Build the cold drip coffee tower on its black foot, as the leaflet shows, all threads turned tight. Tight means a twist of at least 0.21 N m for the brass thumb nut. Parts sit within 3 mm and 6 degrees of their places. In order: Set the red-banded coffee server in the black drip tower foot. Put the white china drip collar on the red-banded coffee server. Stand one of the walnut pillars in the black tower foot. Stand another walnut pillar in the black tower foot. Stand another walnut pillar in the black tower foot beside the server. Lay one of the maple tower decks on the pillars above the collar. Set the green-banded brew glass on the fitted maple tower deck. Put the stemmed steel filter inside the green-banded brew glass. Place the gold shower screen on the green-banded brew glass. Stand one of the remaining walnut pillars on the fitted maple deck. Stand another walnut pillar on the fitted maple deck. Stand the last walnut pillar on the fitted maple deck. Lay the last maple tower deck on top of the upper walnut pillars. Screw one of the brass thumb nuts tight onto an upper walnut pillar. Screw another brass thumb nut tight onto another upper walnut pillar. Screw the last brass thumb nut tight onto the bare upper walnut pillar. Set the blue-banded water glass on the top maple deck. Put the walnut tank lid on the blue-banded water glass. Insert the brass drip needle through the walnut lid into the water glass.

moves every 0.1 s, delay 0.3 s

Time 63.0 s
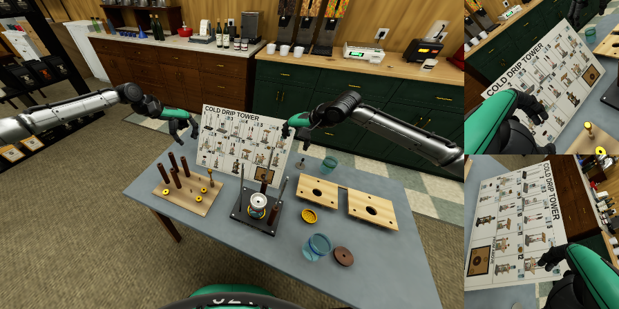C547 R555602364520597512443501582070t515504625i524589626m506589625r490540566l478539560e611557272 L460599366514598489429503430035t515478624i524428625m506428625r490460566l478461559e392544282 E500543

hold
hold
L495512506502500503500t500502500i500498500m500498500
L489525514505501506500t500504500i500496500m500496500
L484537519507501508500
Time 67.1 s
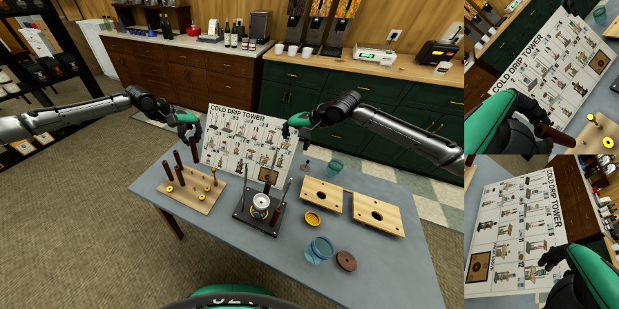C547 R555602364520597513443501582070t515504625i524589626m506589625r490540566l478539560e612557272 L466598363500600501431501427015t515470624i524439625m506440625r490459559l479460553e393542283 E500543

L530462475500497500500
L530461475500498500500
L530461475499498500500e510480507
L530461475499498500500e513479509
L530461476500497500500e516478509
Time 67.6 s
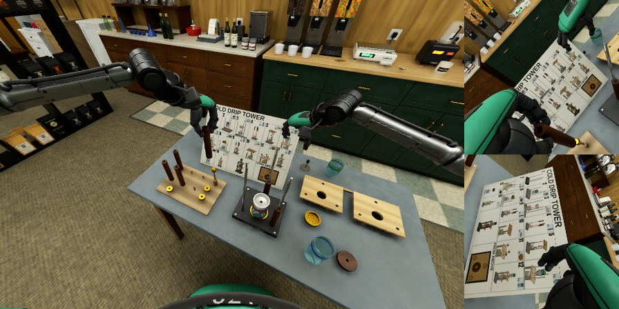C547 R555601364520597513443501582070t515504625i524589626m506589625r490540566l478539560e612557272 L482577349500600501435501424015t515470624i524439625m506440625r490458558l478459553e394532284 E500543

L530463475500497500500e518478509
L531464474500497500500e520478509
L531469474500497500500e523478509
L528484477500497500500e521484508
L523499481499497499500e516492507
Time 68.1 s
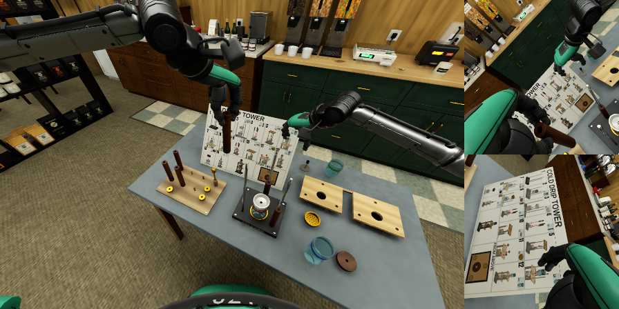C547 R555602364520597512443501582070t515504625i524589626m506589625r490540566l478539560e612557272 L499557335500600501439501421015t515470624i524439625m506440625r490458558l478459553e401522288 E500543

L513516488e509501505
L505523495500499500500
L501517499
L500505500
hold
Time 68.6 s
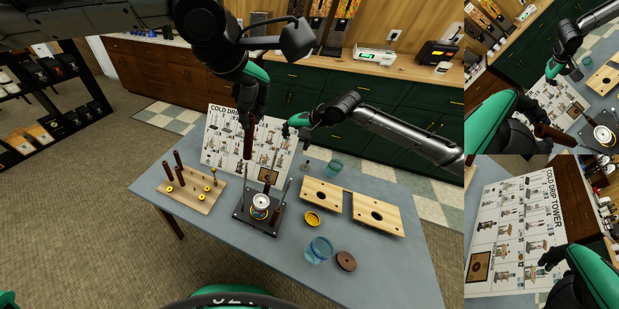C547 R555602364520597513443501582070t515504625i524589626m506589625r490540566l478539560e612557272 L510555325500600500442500418015t515470624i524439625m506440625r490458558l478459553e410515292 E500543

hold
L500500500
L500501500501500499500
L500502501
L500503500
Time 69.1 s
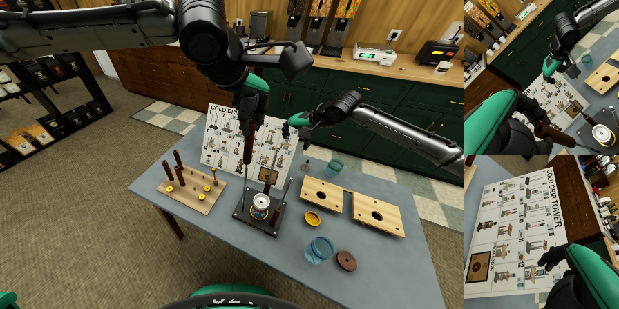C547 R555602364520597513443501582070t515504625i524589626m506589625r490540566l478539560e612557272 L510558325500600501443500418015t515470624i524439625m506440625r490458558l478459553e411516293 E500543

L500504500
L500504500
L500504500
L500504500
L500504500
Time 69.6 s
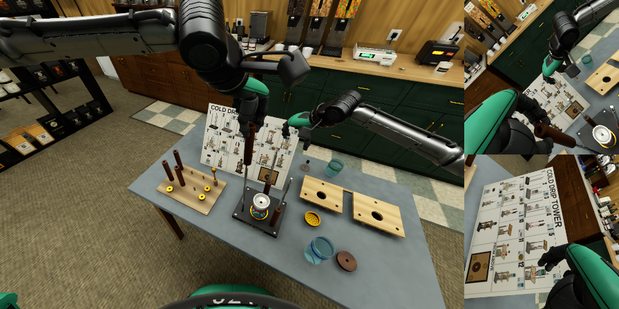C547 R555602364520597513443501582070t515504625i524589626m506589625r490540566l478539560e612557272 L511559325501600501443502418015t515470624i524439625m506440625r490458558l478459553e410517293 E500543

hold
L500501499
hold
Lt499495499i500503499
hold
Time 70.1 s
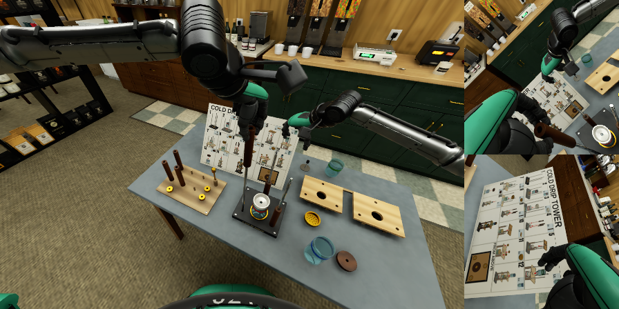C547 R555602364520597513443501582070t515504625i524589626m506589625r490540566l478539560e612557272 L511561325501600501443502418015t515470624i524439625m506440625r490458558l478459553e410518293 E500543

L499501500
L499504500
L499510500
L500516500501500499500
L500524500500500499500
L500529500499500498500t502495499
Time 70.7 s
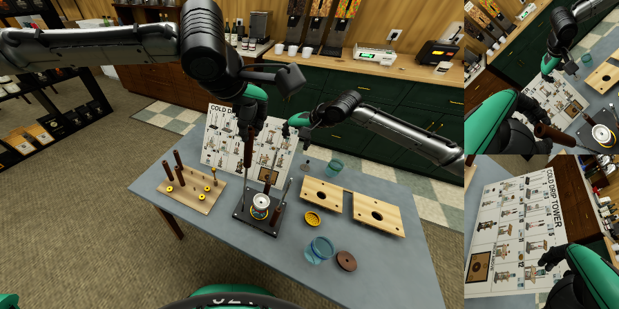C547 R555602364520597513443501582070t515504625i524589626m506589625r490540566l478539560e612557272 L510562325501600501443502418015t514470624i524440625m506440625r490458558l478459553e410519293 E500543

L499533501496500494500e492519499
L498536501492500489500e486523495
L496536502491500486500
L496534502491500485500
L497535501490500485500
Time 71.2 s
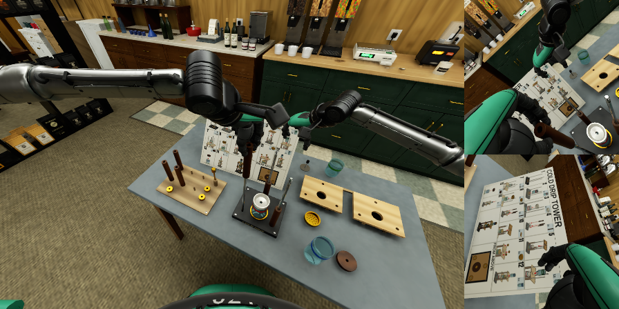C547 R555602364520597513443501582070t515504625i524589626m506589625r490540566l478539560e612557272 L511576326506600499443502418015t515469624i524440625m506440625r490458558l478459553e408526293 E500543

L498535501490500486500
L498538502491500487500
L498540502493500489500
L499543501e500520497
L500545500499499498500e505518500
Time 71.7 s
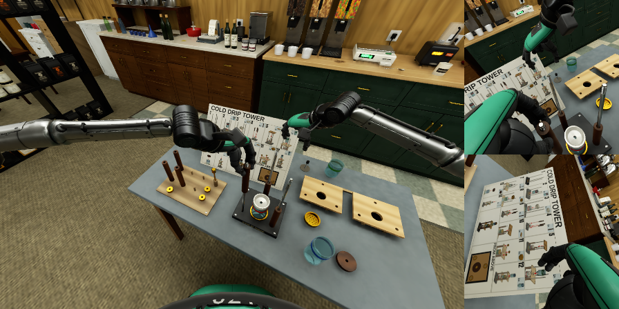C547 R555602364520597513443501582070t515504625i524589626m506589625r490540566l478539560e612557272 L510595326531593481443502418015t515470624i524439625m506440625r490458558l478459553e400542289 E500543

L501545500
L501543500t500495499
L500539500
L500530500
L500516500
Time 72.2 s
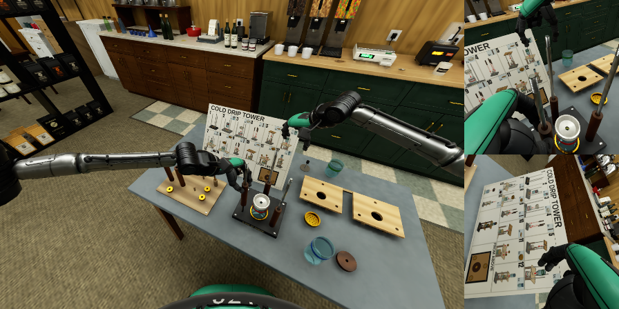C547 R555602364520597513443501582070t515504625i524589626m506589625r490540566l478539560e612557272 L510619327541588475444502417015t515470624i524439625m506440625r490458558l478459553e401554287 E500543

L500505499t501496499i499502500m500501500
Lr500500501l500501501
Lt500495499
R502499500t500496500i500504500m500504500 Lt500496499
R514496497500501500500t500491500i500509500m500509500 L500500500t500499500i500501500r500500499l500499499
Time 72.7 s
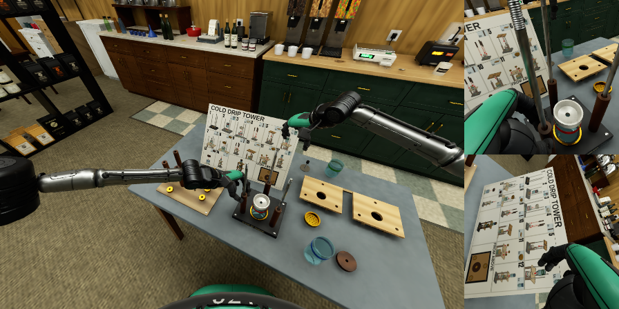C547 R555602364520597513443501582070t515504625i524589626m506589625r490540566l478539560e612557272 L510632327541588475444503417015t515470624i524439625m506440625r490458558l478459553e403560287 E500543

R527493493500503500500t500487499i500513499m500513499 L500499500t500501500i500499500m500499500r500500499
R540490489500504501500m500510500 L501498500t500502500i500499500
R547488488500504501500 L501496500t500502500i500498500m500497500
R544490489500504500500 L500485500t500502500i500497500m500497500
R536497491500504500500 L498474501t500505500i500493500m500493500r500500501l501500501
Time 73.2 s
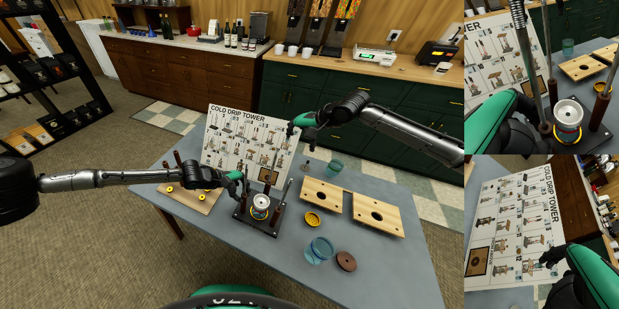C547 R561601363520597512445501583088t515496624i524599626m506598625r490540566l478539560e615555268 L510632327541588475444502417017t515471624i524438626m506440625r490458559l478459553e403560286 E500543

R526515493499505500500 L492469505501500502500t500507500i500491499m500490500r500500502l500500502e491479501
R519533495499505500500 L483471510503501505500t500505500l501502505e489475500
R512546497500505501500 L471479518505501508500r500500502e487477496
R508552498500506501500 L461487524507500510500r500500502l500501502e486480493
R504554499500506500500 L456492527507500511500r500500502l500500502
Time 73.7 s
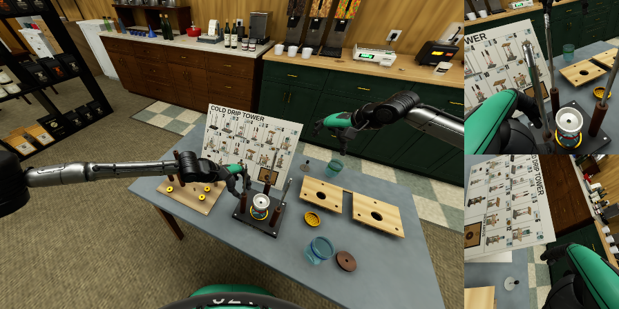C547 R581600357520597510452501588096t515491624i524603625m506603626r490540566l478539560e622550256 L509622328540589476444503417029t515476624i524431626m506432625r490458559l478459554e400555287 E500543

R502554499500505500500 L457494526507500511500r500500502
R502552500501505500500 L463495523507500509500r500500502
R501551499501505500500 L472496517505500508500r500500502l501500501
R500544499 L485497509
R500534500500502500500e492513506 L495499503r500500501
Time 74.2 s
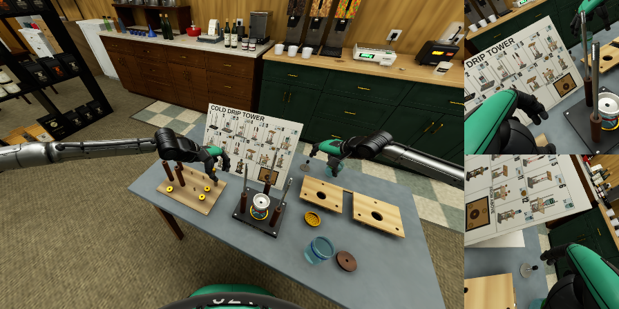C547 R586627356520598508461501592096t515491624i524603625m506603626r490540566l478539560e620557256 L488615340523597488444503417036t515479624i524427625m506428625r490459563l478460558e393545283 E500543

R501518500e495506505 Lr500501501
R500505500
Lr500501501
hold
hold
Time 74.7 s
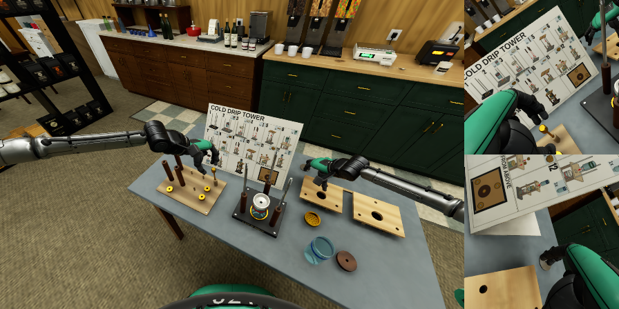C547 R586648356520598507466501594096t515491624i524603625m506603626r490540566l478539560e616565259 L480614345516598492443502418036t515479624i524427625m506428625r490459565l479460559e391543281 E500543

hold
R500508501
R500517501501501500500
R499521500
R500518500
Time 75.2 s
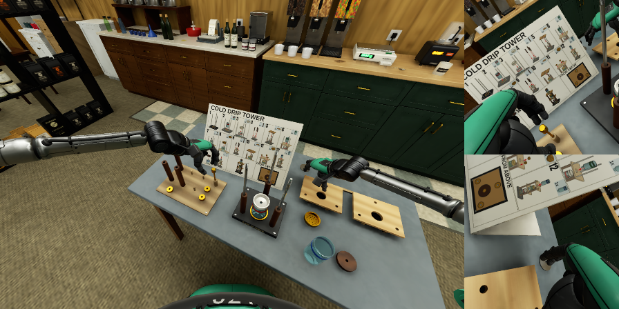C547 R586648356520598507466500594096t515491624i524603625m506603626r490540566l478539560e616565259 L480614345516598492443502418036t515479624i524427625m506428625r490460566l479460559e391543281 E500543

R500512500
hold
hold
hold
hold
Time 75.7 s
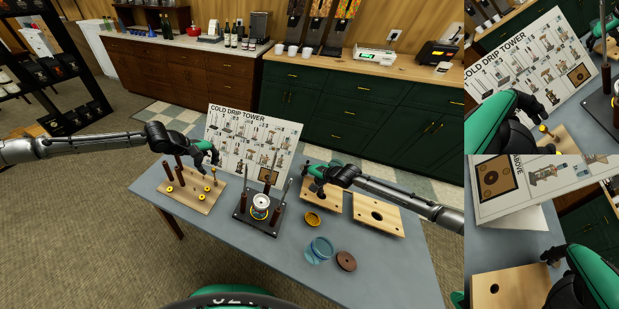C547 R586657356520598507467500594096t515491624i524603625m506603626r490540566l478539560e613570260 L480614345516598492443502418036t515479624i524427625m506428625r490460566l479460559e391543281 E500543

R499500500t500506501i500495501m500498500
R499501500500499500500t500508501i500490501m500492500
Ri500489501m500489500
R500501499t500505500i500499500m500490500
Rt500499500i500505500m500500499
Rt500507501i499499500m500499500l501500499
Rt500516502i499492501m500496500r500500497l501500497
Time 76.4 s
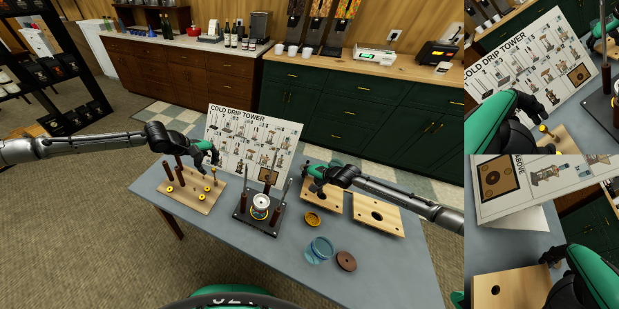C547 R585657356520598508466500594082t515497625i524594626m506595626r490540566l478539560e613570260 L480614345516598492443502418036t515479624i524427625m506428625r490460566l479460559e392543281 E500543

Rt500522501i499488501m500491500
R500497500m500491500r500500497
R500485500t501518500i499490501m501490500r500500497l501500498
R500469501i499490501l501501498
R500455501t500517500r500500497l501501498 L500499500501500500500
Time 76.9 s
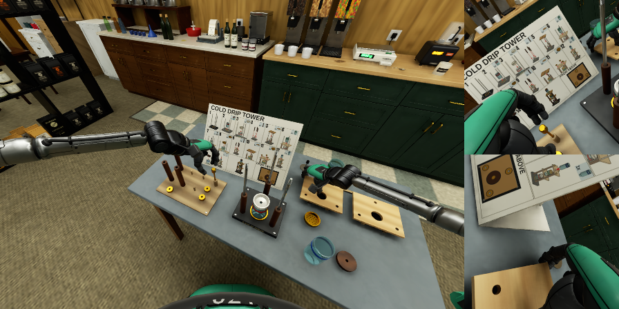C547 R585657356520598507466500594078t515502625i524595626m506594625r490540563l479540557e613570260 L480614345516598492443502418036t515479624i524427625m506428625r490460566l479460559e392543281 E500543

R500447500r500501497l500500498
R500444499
R500444499i498490500r500501497l500500498
R498444500
R497444500
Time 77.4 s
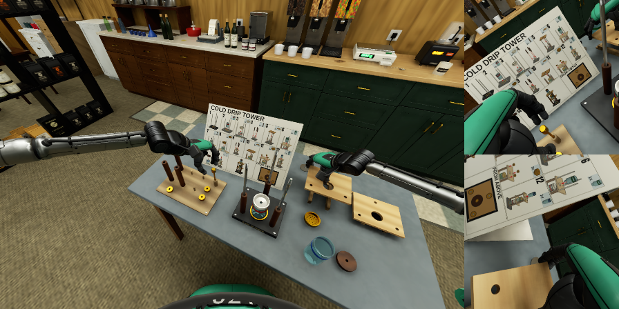C547 R586637356520598508466499594077t516503625i525595626m506594626r490540559l479540554e618563258 L480614345516598493443503418036t515479624i524427625m506428625r490460566l479460559e391543281 E500543

R495444499r500501499l500501499e505481499
R492444498e504482500
R488446497499500500500
R484448496i497490501r499501499l500501499
R476452494
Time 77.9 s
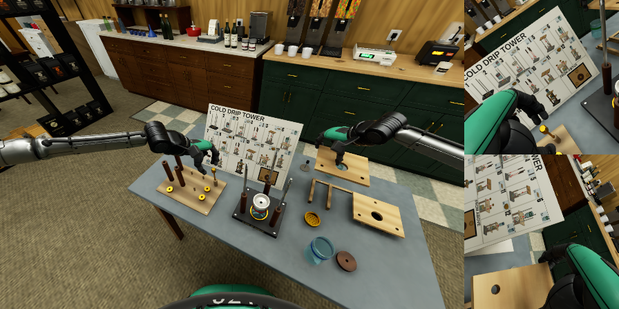C547 R584607356520598508466499594077t516502625i525594625m506594626r490541557l478541552e622552255 L480614345516598493443503418036t515479624i524427625m506428625r490460566l479460559e391543281 E500543

R468457492
R459468490
R452479488
R448484487
R448485487e483503529
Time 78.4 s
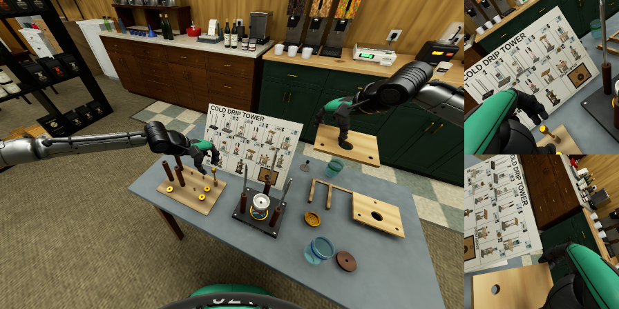C547 R571581353520598508466500594077t516502625i524594626m505594626r490542556l478542551e622547258 L480614345516598493443503418036t515479624i524427625m506428625r490460566l479460559e391543281 E500543

R448486487e480501531
R448486487
R447488486
R448493486
R456507489
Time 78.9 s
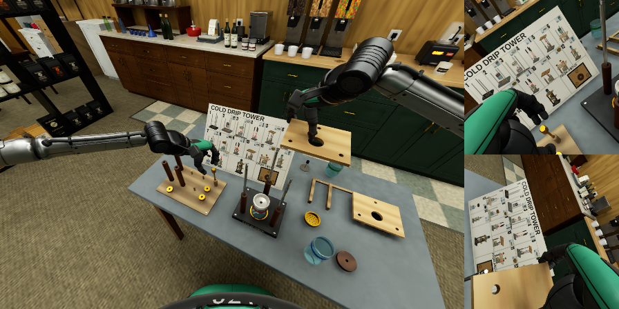C547 R544573345520598508466500594077t516502625i524594626m505594626r490542556l478542551e613549273 L480614345516598493443503418036t515479624i524427625m506428625r490460566l479460559e391543281 E500543

R466522491
R480530494
R492530497
R498519499
hold
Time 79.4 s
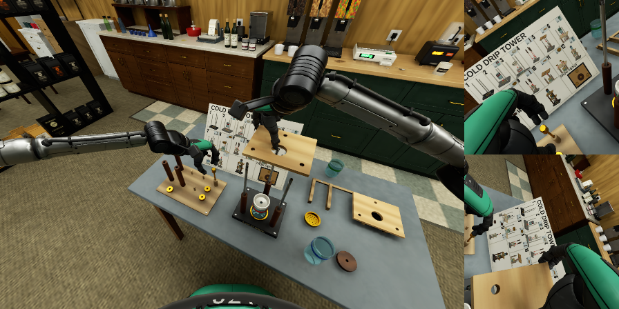C547 R521577339521598507466500594077t516502625i524594626m505594626r489542556l478542551e599553287 L480614345516598493443503418036t515479624i524427625m506428625r490460566l479460559e392543281 E500543

hold
hold
Rt499517500i497489501m502491499r500501500
hold
R500502500500500501500
